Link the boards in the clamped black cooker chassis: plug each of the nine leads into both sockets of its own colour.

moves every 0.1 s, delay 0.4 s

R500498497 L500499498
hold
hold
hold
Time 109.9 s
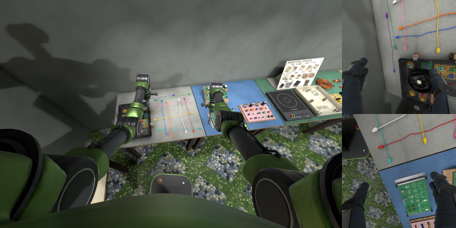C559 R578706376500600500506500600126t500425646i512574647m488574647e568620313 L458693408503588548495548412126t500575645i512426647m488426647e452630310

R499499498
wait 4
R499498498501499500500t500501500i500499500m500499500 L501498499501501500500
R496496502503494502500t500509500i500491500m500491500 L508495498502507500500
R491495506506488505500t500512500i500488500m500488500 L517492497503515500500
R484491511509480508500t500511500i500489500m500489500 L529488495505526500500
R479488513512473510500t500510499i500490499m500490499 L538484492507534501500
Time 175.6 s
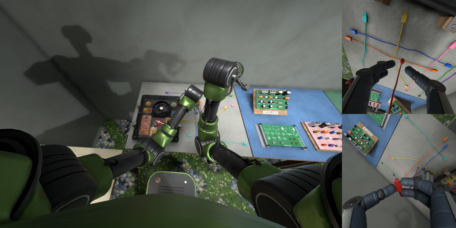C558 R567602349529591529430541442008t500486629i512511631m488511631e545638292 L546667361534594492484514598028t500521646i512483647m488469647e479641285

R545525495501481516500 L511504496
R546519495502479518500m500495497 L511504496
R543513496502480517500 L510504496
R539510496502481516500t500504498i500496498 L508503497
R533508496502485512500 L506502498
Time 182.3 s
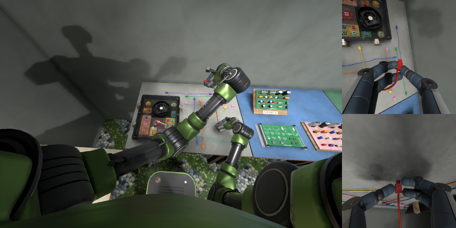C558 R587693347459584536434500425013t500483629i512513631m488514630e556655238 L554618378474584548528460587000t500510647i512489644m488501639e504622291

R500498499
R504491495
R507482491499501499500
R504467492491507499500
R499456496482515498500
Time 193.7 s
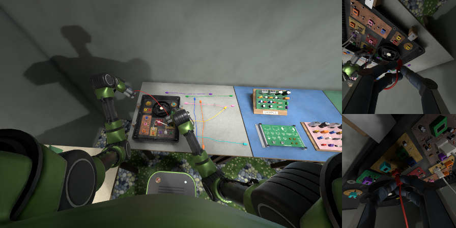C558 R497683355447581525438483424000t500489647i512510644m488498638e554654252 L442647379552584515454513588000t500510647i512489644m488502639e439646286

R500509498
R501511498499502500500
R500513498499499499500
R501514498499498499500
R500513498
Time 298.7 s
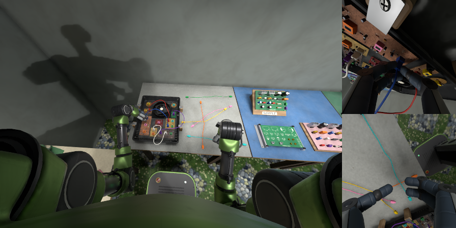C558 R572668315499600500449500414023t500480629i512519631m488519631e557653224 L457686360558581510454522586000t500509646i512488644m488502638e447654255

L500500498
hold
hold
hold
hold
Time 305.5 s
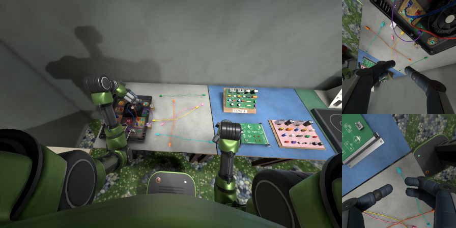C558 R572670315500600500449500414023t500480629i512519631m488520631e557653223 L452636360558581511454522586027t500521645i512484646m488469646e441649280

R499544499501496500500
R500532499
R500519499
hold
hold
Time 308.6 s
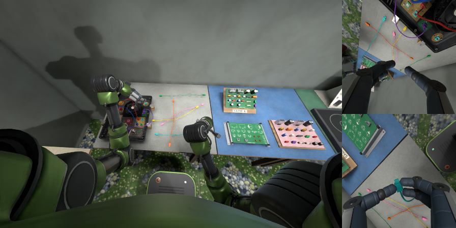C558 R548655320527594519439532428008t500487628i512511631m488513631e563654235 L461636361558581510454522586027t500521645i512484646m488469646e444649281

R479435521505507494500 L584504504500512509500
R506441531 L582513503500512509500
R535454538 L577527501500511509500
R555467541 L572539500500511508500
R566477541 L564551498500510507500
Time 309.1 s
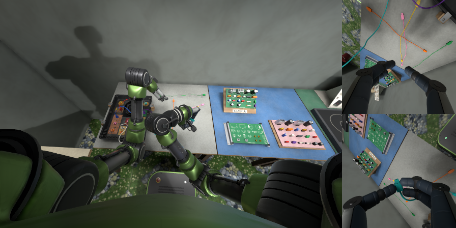C558 R527627323549583528434556450008t500487628i512511631m488513631e536650259 L494634364550586503463518591027t500521645i512484646m488469646e458645288

R569482540 L557558497500509506500
R565485537 L549558496500507505500
R558487533 L542554496501505503500
R546490526 L532543497
R533492519 L523532497
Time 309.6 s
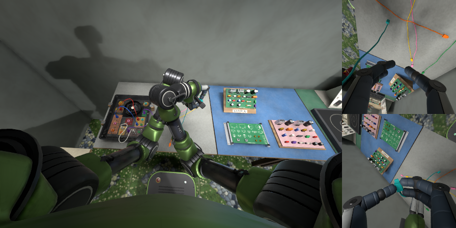C558 R539608338552581527434558453008t500487628i512511631m488513631e530643276 L525646365539592495477515596027t500521645i512484646m488469646e472641289

R519495511t500505499i500495497m500493497 L513518498500500500500
hold
hold
hold
hold
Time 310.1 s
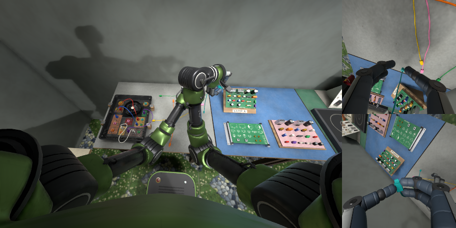C558 R561604351552581527434558453008t500487628i512511631m488513631e539641286 L541666364533594492483514598027t500521645i512484646m488469646e477641286

hold
hold
R499500498
hold
hold
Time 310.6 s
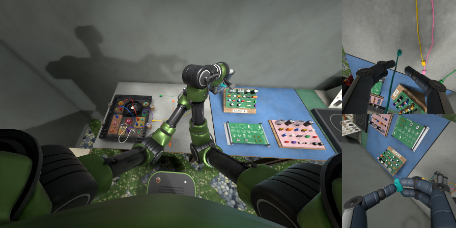C558 R564603353552581528434558453008t500487629i512510630m488513631e540641287 L544669364533594492483514597027t500521645i512484646m488469646e478641286

R499499499
hold
hold
hold
hold
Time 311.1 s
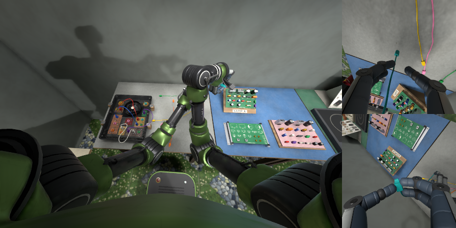C558 R564603353552581528434558453008t500487629i512510630m488513631e540641286 L544669364533594492483514597027t500521645i512484646m488469646e478641286

B500507500
B500520500
B500534500
B499546501
B499555501
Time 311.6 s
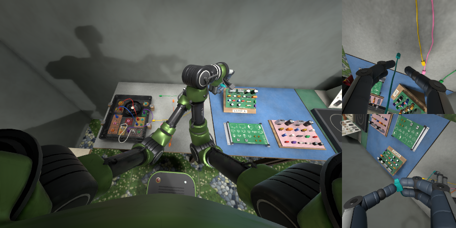C558 R564603353552581528434558453008t500487629i512510630m488513631e540641287 L544669364533594492483514597027t500521645i512484646m488469646e478641286

B499559501
B500560501
B500558501
B500552501
B499543501
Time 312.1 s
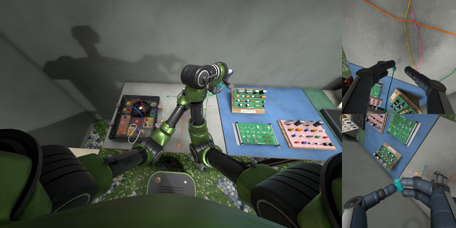C558 R563603353552581528434558453008t500487629i512510630m488513631e535641287 L542670364533594492483514597027t500521645i512484646m488469646e473641286

B499532501
B500518500
hold
hold
hold
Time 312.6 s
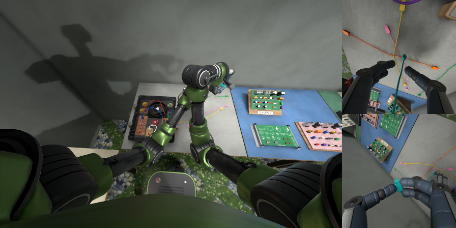C559 R564603353552581528434559453008t500487629i512510630m488513631e541641286 L544669364534594492483515597027t500521645i512484646m488469646e479641286

hold
hold
hold
hold
hold
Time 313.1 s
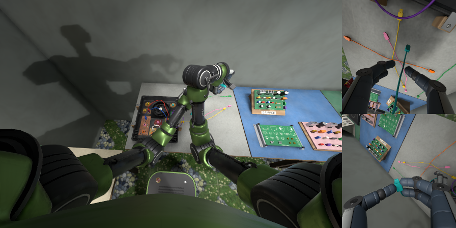C558 R564603353552581528434558453008t500487629i512510630m488513631e539641286 L543670364533594492483514597027t500521645i512484646m488469646e477641286

hold
hold
hold
hold
hold
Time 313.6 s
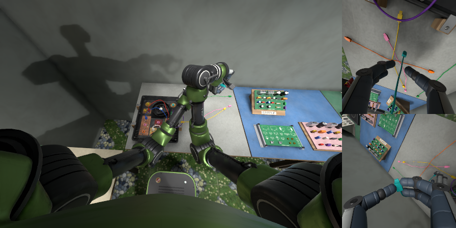C558 R564603353552581528434559453008t500487629i512510630m488513631e540641287 L544669364533594492483514597027t500521645i512484646m488469646e478641286

hold
hold
hold
hold
hold
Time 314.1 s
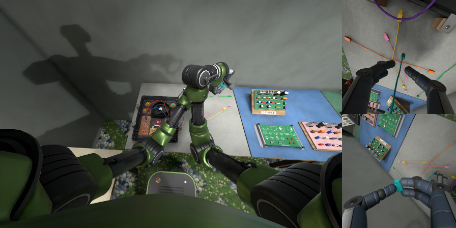C558 R564603353552581528434558453008t500487629i512510630m488513631e540641287 L544669364533594492483514597027t500521645i512484646m488469646e478641286

hold
hold
hold
hold
hold
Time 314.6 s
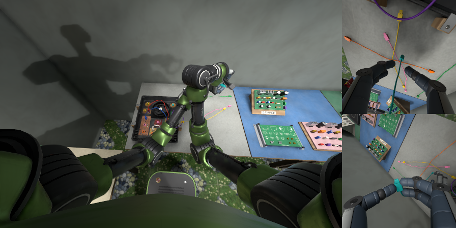C558 R564603353552581528434558453008t500487629i512510630m488513631e540641287 L544669364533594492483514597027t500521645i512484646m488469646e478641286

hold
hold
hold
Rt500505497i500496498m500493495
hold
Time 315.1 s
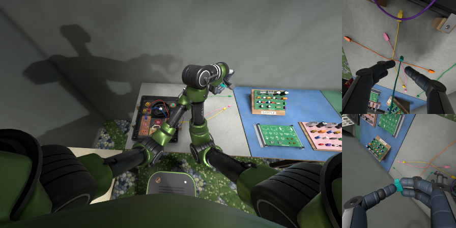C558 R564603353552581528434558453008t500487629i512510630m488513631e540641287 L544669364533594492483514597027t500521645i512484646m488469646e478641286

hold
hold
hold
hold
hold
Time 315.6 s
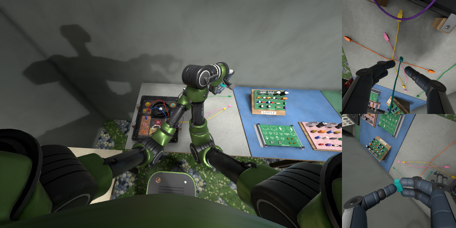C558 R564603353552581528434558453008t500487629i512511631m488513631e540641287 L544669364533594492483514597027t500521645i512484646m488469646e478641286

hold
hold
hold
R506508497 L502500498
R515517494501500501500 L506502498
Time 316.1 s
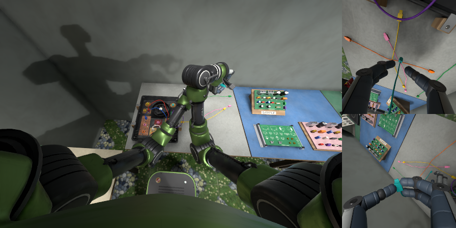C558 R564603353552581528434558453008t500487629i512511631m488513631e540641287 L544669364533594492483514597027t500521645i512484646m488469646e478641286

R531525490502500502500 L511504497
R544525487503500502500 L514505496
R551521486504501503500 L515505496
R551515486 L514504496
R542510488503501502500 L510503497
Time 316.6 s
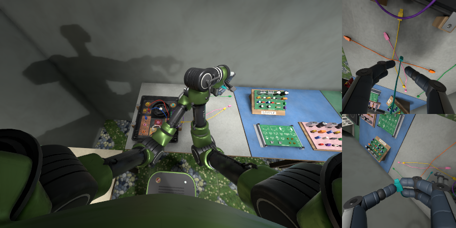C558 R566605353552581528434558453008t500487629i512511631m488513631e542642284 L544670363533594492483515597027t500521645i512484646m488469646e478641286

R531507491502500501500 L507502498
R518503495 L503501498
hold
hold
hold
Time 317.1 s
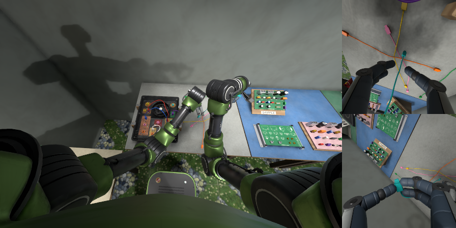C558 R585614348549582531431558456008t500487629i512511631m488513631e553649274 L550672363533594492483515597027t500521645i512484646m488469646e480640286

hold
hold
hold
R498499499
L498499499
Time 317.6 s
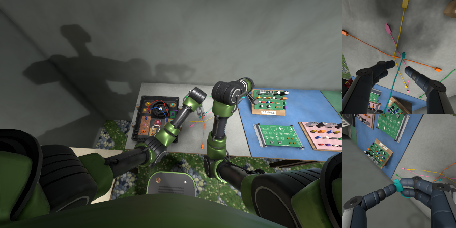C558 R590615347548582532431558456008t500487629i512511631m488513631e555650271 L551672362533594492483514597027t500521645i512484646m488469646e481640286

hold
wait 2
L502514501501499501500
L505528503502496502500
L510543504503494503500
L513548505503493503500
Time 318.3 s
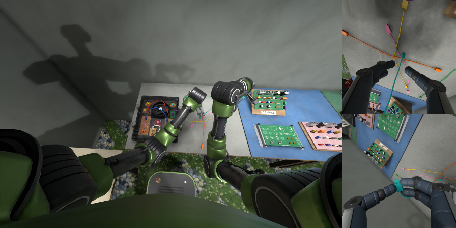C558 R590615347548581532431558456008t500487629i512511631m488513631e555650271 L551672362533594492483514597027t500521645i512484646m488469646e481640286

L517541503502495502500
L517529500
L513515499
hold
hold
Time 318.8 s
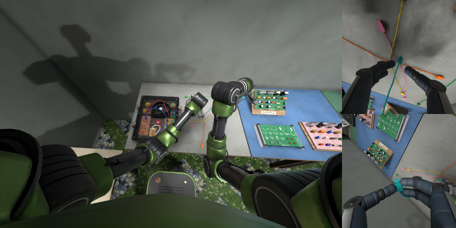C558 R590615347549581532431558456008t500487629i512511631m488513631e555650272 L554685364531595496477512597027t500521645i512484646m488469646e483639286

hold
hold
Lt500481497i500520491m500514501
Li500522490m500522494
Li500521489m500523493
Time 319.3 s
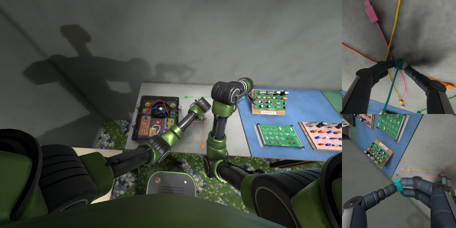C558 R590615347548581532431558456008t500487629i512511631m488513631e555650272 L558693364530595497475511596027t500521645i512484646m488469646e486637287

Lt500480493i500521488m500522491
Lt500476490m500518493
hold
Lt500478491
Lt500480491i500524487
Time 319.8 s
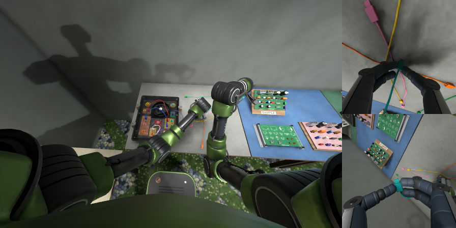C558 R590615347548582532431558456008t500487629i512511631m488513631e555650271 L558692364530595497475511596005t500512646i512491644m488490642e486637287

hold
hold
R501514496 L493488503
R503532494499499501500 L486474508501500502500
R507554491495496503500 L480455513505503507500
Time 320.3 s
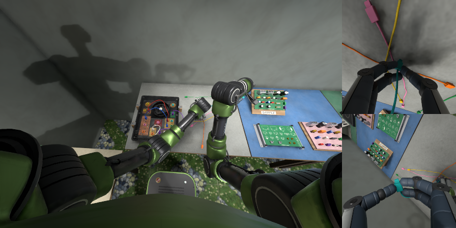C558 R590615347548581532431558456008t500487629i512511631m488513631e555650271 L558692364530595497475511596000t500509647i512489644m488501638e486637287

R508569490491491507500 L477441516509506514500
R508579490490485515500 L477432517513509520500
R505583492492480524500 L480427516516510524500
R500583496496480532500i500495497m500493496 L484426514518512527500
R495582500501481538500 L488424511519512529500
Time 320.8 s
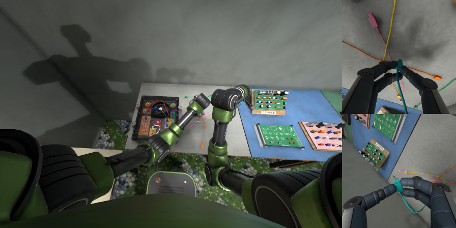C558 R591624346547583531431556454008t500487629i512511631m488513631e557652263 L555685367527596499475508597000t500510647i512489644m488501638e485637287

R490580505504486542500 L493424507518512528500
R487578508505491544500 L497424504517511526500
R487573509503496540500 L501430500513509521500
R489566508500499533500 L504437497510506516500
R493553505499500521500 L506450495
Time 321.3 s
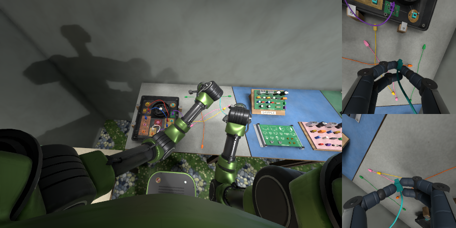C558 R591663345502596529432523430008t500487629i512510630m488513631e558655243 L546652375491597522495477597000t500510647i512489644m488501638e491633289

R496539502 L505463495503502504500
R497523500 L503478496
R498510499
L499496498
hold
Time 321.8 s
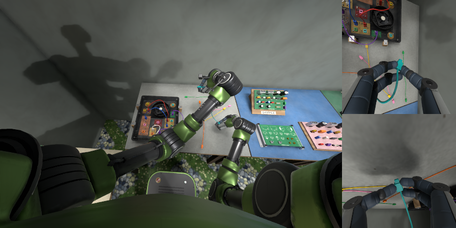C558 R586691348455584530432490427008t500487629i512510630m488513631e558655242 L547626375471587539513463592000t500510647i512489644m488501638e501626290

hold
hold
hold
hold
hold
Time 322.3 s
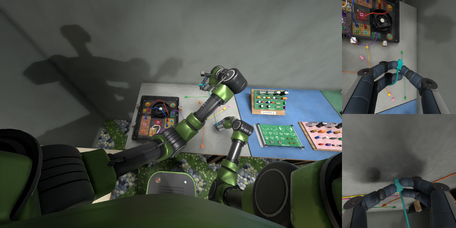C558 R586695348454584530432489427006t500487629i512510630m488512630e558655242 L548622374471587539514463592000t500509647i512489644m488501638e503624290

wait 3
Rt500502499i500497498m500497498
Rt500501500i500499500m500499500
Rt500499500i500501500m500501500
Rt500497500i500504500m500503500
Rt500495500i500506500m500504500
Rt500493500i500509500m500507500
Rm500507501
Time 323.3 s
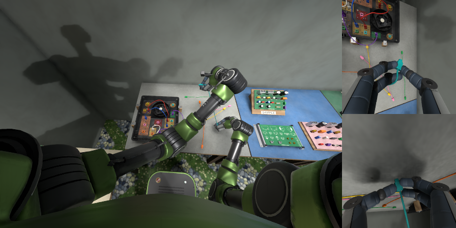C558 R586696348454584530432489427006t500487629i512509630m488512630e558655242 L547622374471587539514463592000t500509647i512489644m488501638e503624290

Rt500497501i500505501m500504501
hold
hold
R501496498
R506488494
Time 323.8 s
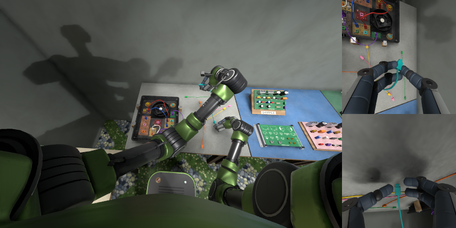C558 R586696348454584530432489427021t500480629i512518630m488519630e558655242 L547622374471587539514463592000t500510647i512489644m488501638e503624290

R508477492497502498500
R504463493492507495500
R497454497488512492500
R491452501486515491500
R488458503487514492500
